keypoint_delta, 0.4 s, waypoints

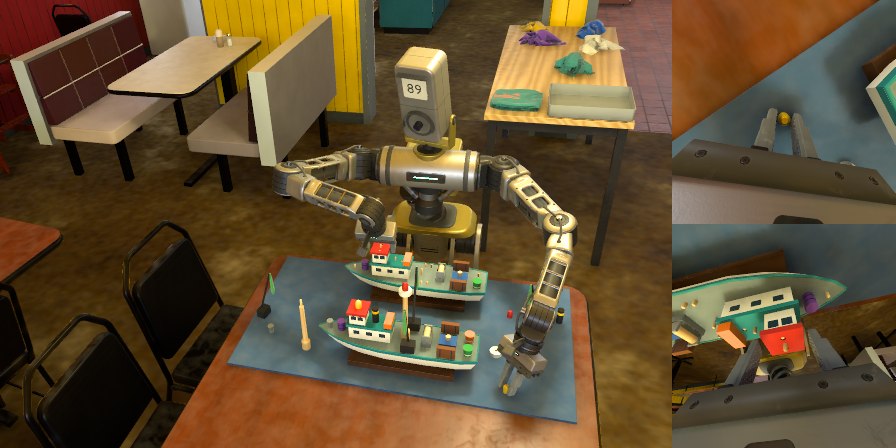R 64 1034 1451, 13 88 46, -96 1 26, 66. L 350 1186 1040, -31 94 -16, -47 -1 88, 21. Base. Camera 1212, -4 55 84, 100 6 0

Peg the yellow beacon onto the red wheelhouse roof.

R497493494501500500501500501 L499491501510500482490500518 B500500500
